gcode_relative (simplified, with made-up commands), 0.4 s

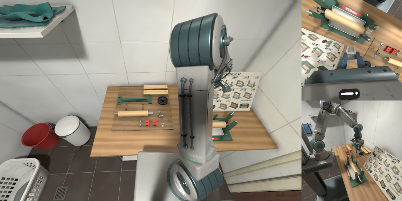R 460 -146 1027, 0 0 -100, -50 87 0, 27. Base. Camera -1 151 1567, 62 1 -78, 2 -100 0

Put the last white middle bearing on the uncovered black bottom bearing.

G91 G1 X-37.2 Y-89.1 Z-2.0 A0.0 B0.0 C-12.8 S0.0
